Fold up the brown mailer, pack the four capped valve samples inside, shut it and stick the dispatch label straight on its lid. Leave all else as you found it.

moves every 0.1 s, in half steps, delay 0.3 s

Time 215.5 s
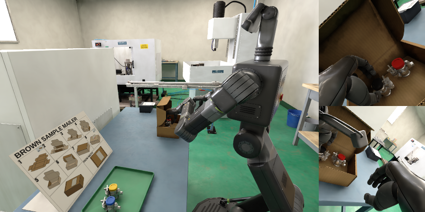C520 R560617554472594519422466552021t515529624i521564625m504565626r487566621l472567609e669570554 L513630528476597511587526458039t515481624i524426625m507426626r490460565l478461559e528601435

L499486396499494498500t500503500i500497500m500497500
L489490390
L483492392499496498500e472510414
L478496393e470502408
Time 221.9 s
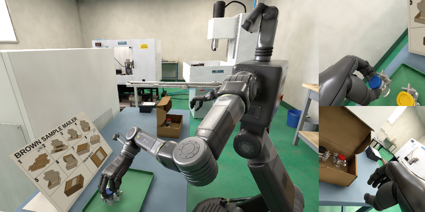C520 R560617553472594520422465552021t515529624i521564625m504565626r487566621l472567609e669570554 L448622371485597479554526580024t515474624i524432625m506437625r490459559l479460553e517568341

L554494590500532500500r500499499
L557496590500534500500r500499499l500499499
L557496590502534499500e495528522
L554496590502532499500e493534526
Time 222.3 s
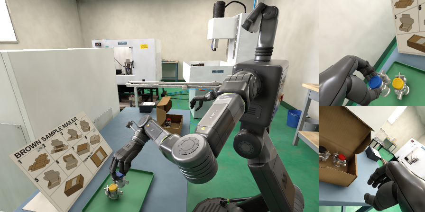C520 R560617553472594520422466552021t515529624i521564625m504565626r487566621l472567609e669570554 L457618387481596481569526568023t515473624i524432625m506437625r490458557l478459552e517570342

L554496590502532499500e495542535
L557496590500532500500e496544539
L557496590500532500500e495544544
L556498589502532499500
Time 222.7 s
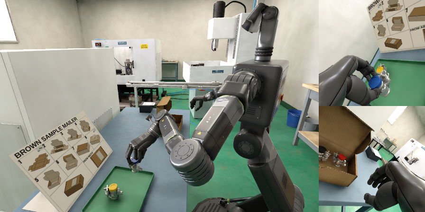C520 R560617553472594520422466552021t515529624i521564625m504565626r487566621l472567609e669570554 L469618406478597487583526549023t515473624i524432625m506437625r490458556l478458551e516577348

L555498587502532499500
L555496587500534500500
L556496589500534500500
L556496589502532499500t503473490i497518494m500511495r499499499
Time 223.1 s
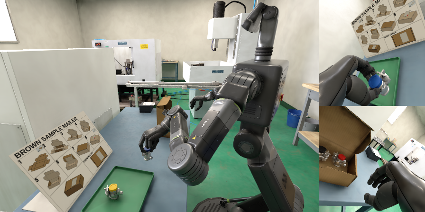C520 R560617553472594519422466552021t515529624i521564625m504565626r487566621l472567609e669570554 L482617425475597492592526528022t515472624i525432626m506438624r490458556l478458551e515587358

L554496590502532499500
L554496590500534500500
L555496587500532500500
L555496587502532499500
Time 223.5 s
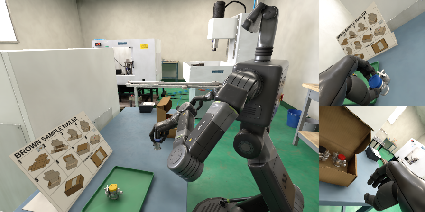C520 R561617553472594520422466552021t515529624i521564625m504565626r487566621l472567609e669570554 L494616445474597498597526505022t515472624i525432626m506438624r490457556l478458551e515596372

L555496587502534499500
L555496587500534500500
L553496586500532500500e504512570
L550496588502528499500e503508573
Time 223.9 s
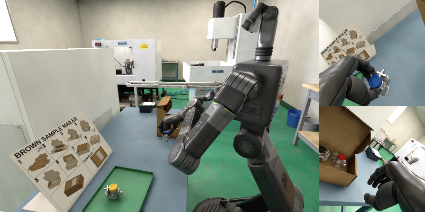C520 R561617554472594519422466552021t515529624i521564625m504565626r487566621l472567609e669570554 L506616464475597505595526481022t515472624i525432625m506438624r489457556l478458551e517602387

L543496592502520499500e510506580
L532498598502510499500e519506591
L524498600e523502596
L522498601e526496596
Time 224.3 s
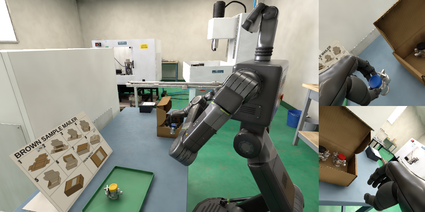C520 R561617554472594519422465552021t515529624i521564625m504565626r487566621l472567609e669570554 L516615484476597509589526463022t515472624i525432625m506438624r489457556l478458551e518605404

L521496600503502500500e526490590
L518496600503506500500e524486582
L518498600502510499500e523480577
L517498601502510499500e522472576
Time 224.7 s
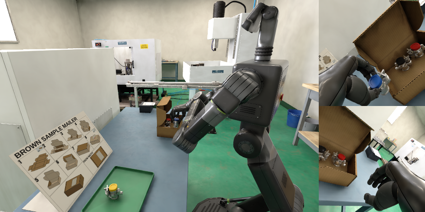C520 R561617554472594519422466552021t515529624i521564625m504565626r487566621l472567609e669570554 L522615506476597510589526461022t515472624i525432625m506438624r489457556l478458551e524604424

L517498601503510500500e507454577
L517496601501510502500t504473490i496519494m500510496e491436580
L512496576501508502500e490442563
L505496537502504499500e496470529
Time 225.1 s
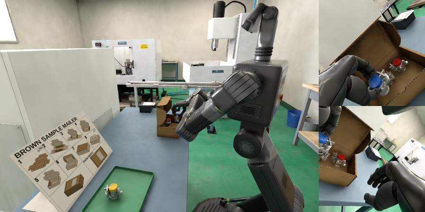C520 R561617554472594519422466552021t515529624i521564625m504565626r487566621l472567609e669570554 L526616528477597511586526455022t515472624i525432625m506438624r489457556l478458551e528597441

Le498492504
hold
hold
hold
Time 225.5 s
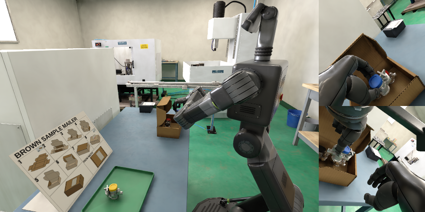C520 R560617554471594519422466552021t515529624i521564625m504565626r487566621l472567609e669570554 L528615539477597512584526452022t516472624i523432626m507438624r489457556l478458551e527590449

L500498497
L499498496
hold
hold
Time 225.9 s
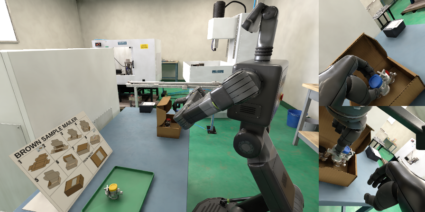C520 R560617554472594519422466552021t515529624i521564625m504565626r487566621l472567609e669570554 L527615539478597512584526452022t516472624i523432626m507438624r489457556l478458551e527590449

hold
L485532497e482490497
L473566499e468480493
L467578501e472478498
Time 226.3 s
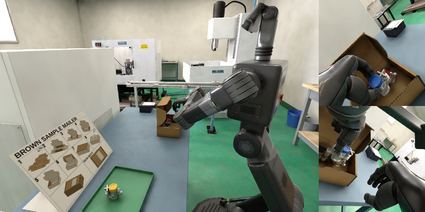C520 R560617554472594519422466552021t515529624i521564625m504565626r487566621l472567609e669570554 L527615538478597512584526453022t516472624i523432626m507438624r489457556l478458551e526590449

L477570506e484480506
L485556504e492484509
L493534501e500494506
L499522498t502473490m499509497e504502502
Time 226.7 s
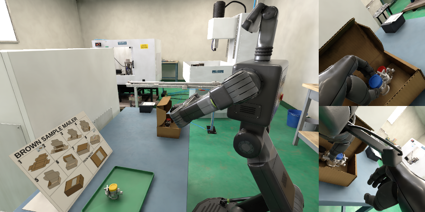C520 R560617554472594519422466552021t515529624i521564625m504565626r487566621l472567609e669570554 L522631539477597512584526453022t516472624i523432626m507438624r489457556l478458551e521586448

L500518497t501479494i499514496m499507498
Lt500493498i500505499m500502499
L500500497t501501500i500499500m501500500
Lt501501500m501499500
